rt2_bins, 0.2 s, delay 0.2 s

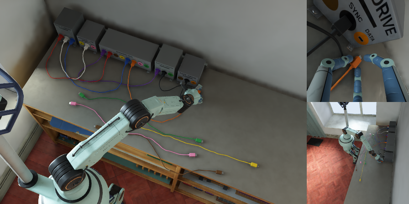R 694 -386 842, 72 -19 -66, 12 -92 38, 32, tips 0 -22 146, 22 12 147, -21 12 147. Base. Camera -206 -454 2512, 41 15 -90, 36 -93 0

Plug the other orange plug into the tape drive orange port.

0 128 128 127 128 128 128 255 128 135 123 118 123 121 138 123 122 128 128 128
